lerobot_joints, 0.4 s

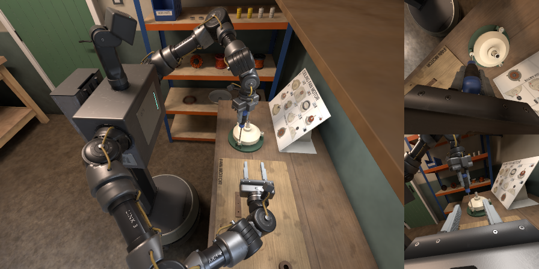R joints 73 52 -91 95 0 48 -108, 551 -149 1011, 0 100 -1, 100 0 0, 50. L joints 122 12 -113 97 -70 28 121, 520 104 1022, 0 1 -100, 80 60 0, 29. Torso joints 682. Base. Camera 421 -573 1628, -10 68 -73, 99 10 -4
{"right_j1.pos": 72.5, "right_j2.pos": 52.5, "right_j3.pos": -90.6, "right_j4.pos": 94.7, "right_j5.pos": 0.0, "right_j6.pos": 47.9, "right_j7.pos": -107.9, "right_grip.pos": 46, "left_j1.pos": 121.6, "left_j2.pos": 11.7, "left_j3.pos": -113.4, "left_j4.pos": 97.5, "left_j5.pos": -70.0, "left_j6.pos": 28.5, "left_j7.pos": 121.2, "left_grip.pos": 26, "t1.pos": 682.4, "forward.pos": 0.0, "left.pos": 0.0, "turn_left.pos": 0.0}

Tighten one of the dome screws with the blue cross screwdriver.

{"right_j1.pos": 72.6, "right_j2.pos": 52.5, "right_j3.pos": -90.6, "right_j4.pos": 94.6, "right_j5.pos": 0.0, "right_j6.pos": 47.9, "right_j7.pos": -107.9, "right_grip.pos": 46, "left_j1.pos": 121.4, "left_j2.pos": 11.7, "left_j3.pos": -114.2, "left_j4.pos": 97.8, "left_j5.pos": -68.9, "left_j6.pos": 28.0, "left_j7.pos": 134.9, "left_grip.pos": 0, "t1.pos": 682.3, "forward.pos": 0.0, "left.pos": 0.0, "turn_left.pos": 0.0}
